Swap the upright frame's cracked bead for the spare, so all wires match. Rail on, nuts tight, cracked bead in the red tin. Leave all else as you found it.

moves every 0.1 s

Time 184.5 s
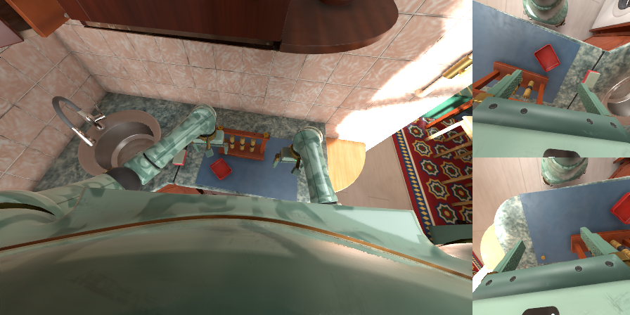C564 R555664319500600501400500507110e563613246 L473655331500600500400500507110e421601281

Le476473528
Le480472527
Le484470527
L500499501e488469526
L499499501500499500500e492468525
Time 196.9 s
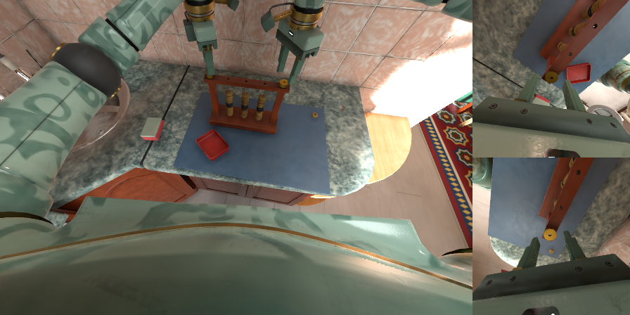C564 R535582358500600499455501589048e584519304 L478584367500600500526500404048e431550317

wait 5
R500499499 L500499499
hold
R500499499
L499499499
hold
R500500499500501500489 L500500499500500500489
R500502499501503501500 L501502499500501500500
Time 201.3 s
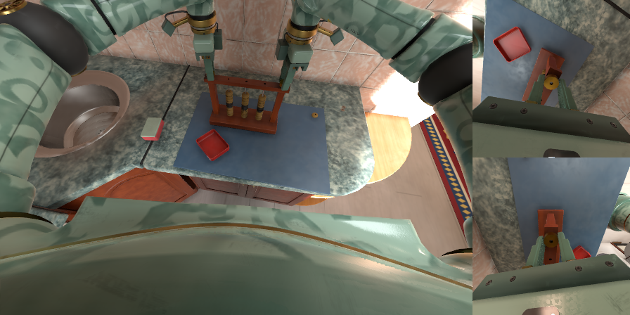C564 R535589357499600500517500401027e586543305 L479590367500600500489500599027e425537317

R502500499501446500500 L498499499501446500500
R502500499501446500500 L498499499500446500500
R502500499501446500500e496517499 L498499499500447500500
R502500499501446500500 L498498499500447500500
R501500499501446501500 L498498499500446500500
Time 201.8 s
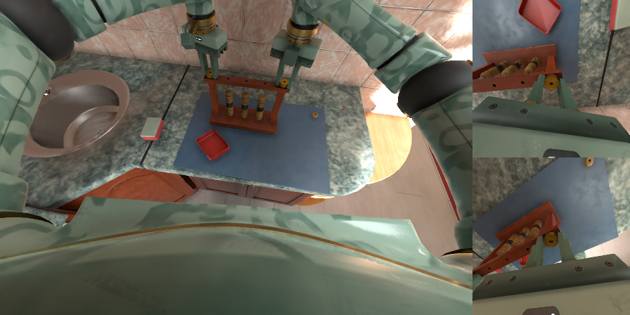C564 R535588356500600499593500464027e583551305 L479590367500600500409500542027e425531317

R501500499501446501500 L498498498500446500500
R501500499501446501500 L499498498500446500500
R501500499501450501500e498508498 L499498498500450499500
R501500499501469501500 L499498498500469499500
hold
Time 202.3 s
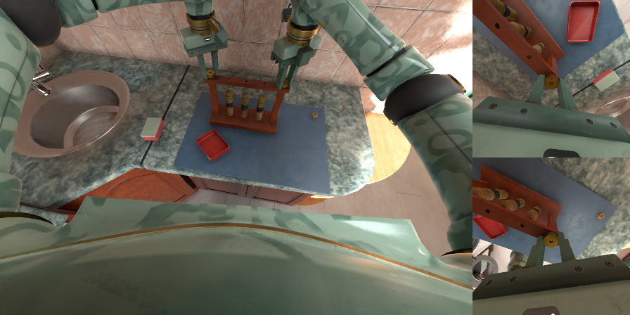C564 R535589357500600500587500549027e581556304 L478590367500600500410500456027e426525317

R501500499500499500500 L499498499500499500500
hold
hold
L500499499500500500500
hold
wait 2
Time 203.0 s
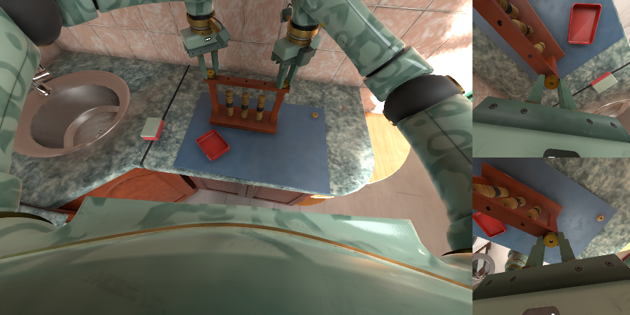C564 R536589357499600500586500550027e581556304 L478590367500600500411500454027e426525317

L500499499500500500500
hold
hold
hold
R501500499500500500510 L500499499500500500510
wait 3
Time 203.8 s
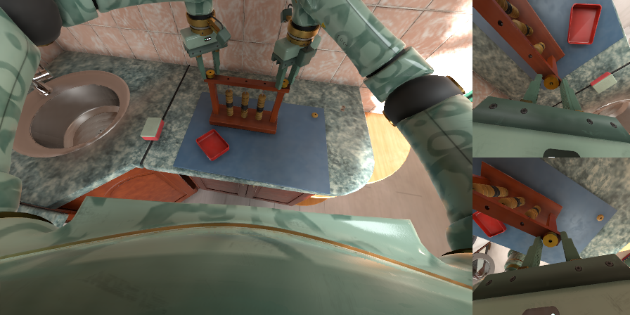C564 R536589357499600500586500550037e581556304 L478590367500600500411500454037e426525317

R499500499500505500500 L500500500500506500500
R500499499500524500500 L499499499500526500500
R500499499499543499500 L499499498500544501500
R500499499499550499500 L500499499500550501500
R500499500500551500500 L500500500500551500500
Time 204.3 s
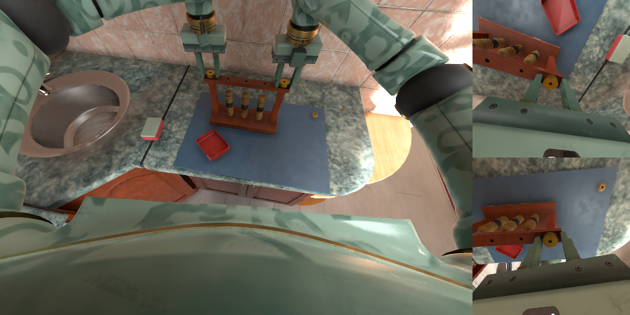C564 R536589357500600500599500489037e583551305 L478590367500600500402500518037e425529317

R500499500500551500500 L500500500500551500500
R499499499500552500500 L500500499500551501500
R500499499500552500500e504491500 L500499499500551501500
R500499499499551500500 L500499499500551500500
R500499500499551500500 L500500499500552500500
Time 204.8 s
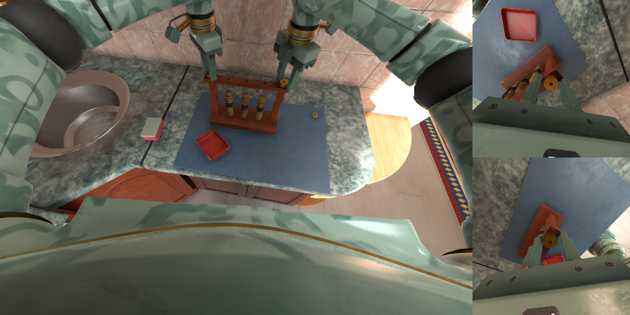C564 R536589357500600500546500411037e586545305 L478590367500600500460500592037e425536317

R500500500499551500500 L500500499500552501500
R500499499500551500500 L500500499500551501500
R500499499500551499500 L500500499500551500500
R500499499499551500500 L500500499500551500500
R500499500499551500500 L500499500500551500500
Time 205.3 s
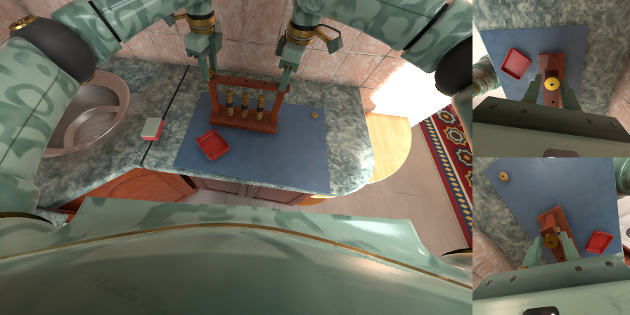C564 R536589357500600500452500413037e587537305 L478590367500600500554500584037e425542317

R500499500499552500500 L500500500500551501500
R500499499500552500500 L500500499500551501500
R500499499500551500500 L500500499500552500500
R500499499499551500500 L500499499500552500500
R499499500499551500500 L500499499501551500500
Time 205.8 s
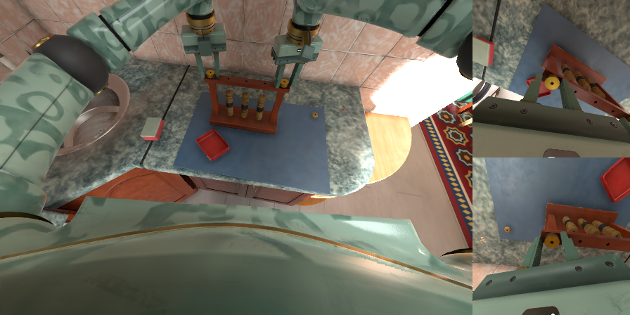C564 R536589357500600500400500492037e587530305 L478589367500600500600500502037e427547317

R500500500500551500500 L500500500500551500500
R500500499500551500500 L500500500500551501500
R500499499499551500500 L500500499500551501500
R499499500499552500500 L500499499500552500500
R499499500500547499500 L500500499500547500500
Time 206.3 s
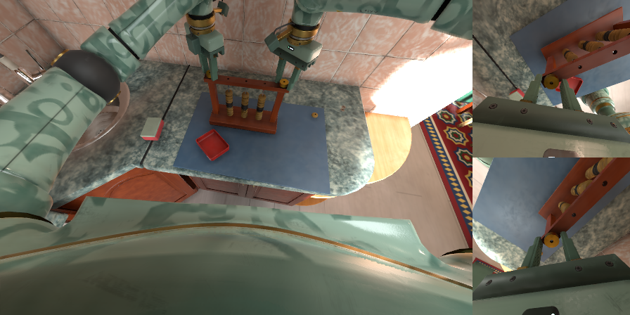C564 R536589357500600500437500578037e585523305 L478590367500600500558500418037e429553316

R500499499500527500500 L500500499500527500500
R500499499500508500500 L500500499500509500500
R501500499500501500500
R500500500500500500463 L500499500500500500463
hold
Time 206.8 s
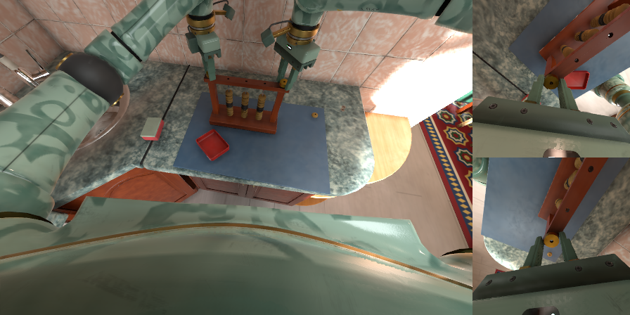C564 R536589357500600500450500587027e585521304 L478590367500600500544500410027e430554316

R500499499
hold
R500499498500494500500 L500499499500494500500
R500499498500475500500 L500499499500474500500
R500499498500456500500 L500499499501455500500
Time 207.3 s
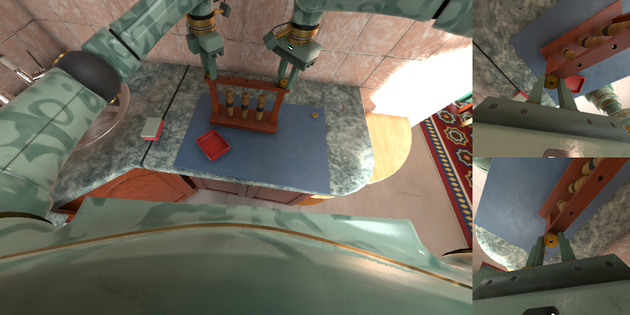C564 R536589357500600500430500572027e585523304 L478590366500600500566500425027e430553316

R500499498501447500500 L500499499501448500500
R500499498501445501500 L500499500500446500500
R500499498500445501500 L499499500500445500500
R500499498500445501500 L499499500501446500500
R500499498500445501500 L499499500501446500500
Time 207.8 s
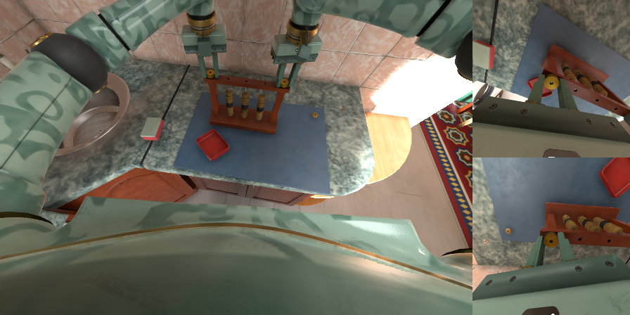C564 R535589357500600500403500477027e586530305 L479590366500600500599500516027e427547317

R501499498500445500500 L499499500501445500500
R501499498500446500500 L498499500501445500500
R501499498500446500500 L498499500501446500500
R501499498500445501500 L498499500501446500500
R501499498500445501500 L498498500500445500500
